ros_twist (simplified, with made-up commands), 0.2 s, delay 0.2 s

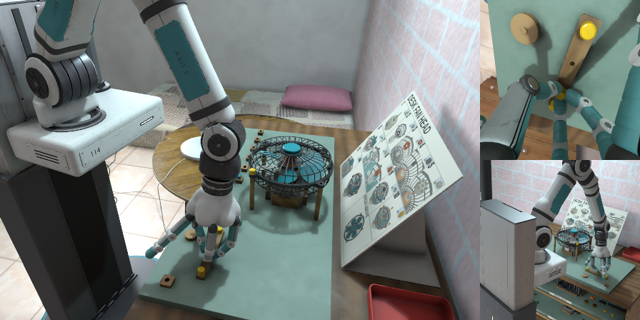R 465 -85 46, -8 -19 -98, 90 -44 1, 8, tips 0 -10 144, 112 -37 130, 8 10 145, -7 11 145, -111 -36 131. Base. Camera 731 -505 567, -35 78 -52, 91 41 0

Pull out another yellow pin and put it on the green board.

twist: {linear: {x: 0.000, y: 0.000, z: -0.009}, angular: {x: 0.00, y: 0.00, z: 0.00}}
gripper: {position: 0.017}
thumb: {thumb_x: 0.000, thumb_y: 0.000, thumb_z: 0.000}
index: {index_x: 0.000, index_y: 0.000, index_z: 0.000}
middle: {middle_x: 0.000, middle_y: 0.000, middle_z: 0.000}
ring: {ring_x: 0.000, ring_y: 0.000, ring_z: 0.000}
little: {little_x: 0.000, little_y: 0.000, little_z: 0.000}
cmd_vel: {linear: {x: 0.000, y: 0.000}, angular: {z: 0.00}}
